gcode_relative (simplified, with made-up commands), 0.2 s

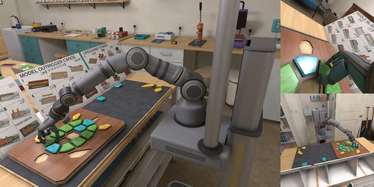R 551 377 43, 0 0 -100, 76 65 0, 28, tips 13 11 105, 12 65 105, 5 38 52. Base. Camera -137 804 589, 44 -78 -44, -88 -47 -4

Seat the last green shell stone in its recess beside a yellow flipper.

G91 G1 X-0.1 Y-0.4 Z14.1 A0.0 B0.0 C0.0 S27.6
